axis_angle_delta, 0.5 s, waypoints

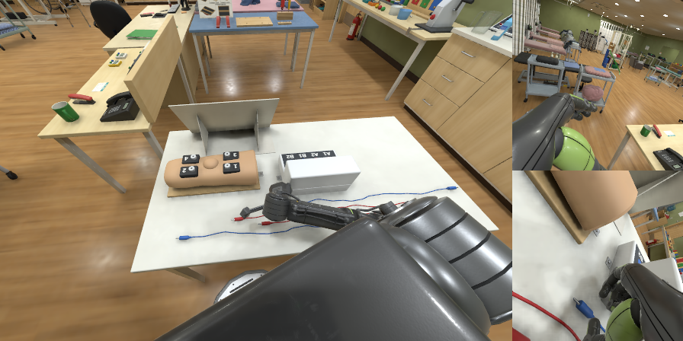R 323 -266 24, -15 -34 -93, 93 -35 -2, 18, tips 17 24 106, 17 70 108, 6 43 74, -10 40 66, -21 39 60. L 421 410 588, 82 -18 -54, -31 -94 -16, 96, tips 15 12 123, 21 -106 124, 4 -106 125, -13 -107 122, -28 -104 102. Base. Head -27 53. Camera 86 -32 649, 54 -27 -80, -45 -89 0

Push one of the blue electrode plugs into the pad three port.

right position: -0.3 -0.8 -3.0; rotation: 0.38 -0.92 0.09 0.1; gripper: 1.8; thumb: 0.0 0.0 0.0; index: 0.0 0.0 0.0; middle: 0.0 0.0 0.1; ring: 0.1 0.0 0.0; little: 0.0 0.0 0.0
left position: -0.1 0.0 0.0; rotation: 0.96 -0.27 0.13 0.1
base: 0.0 0.0 0.0
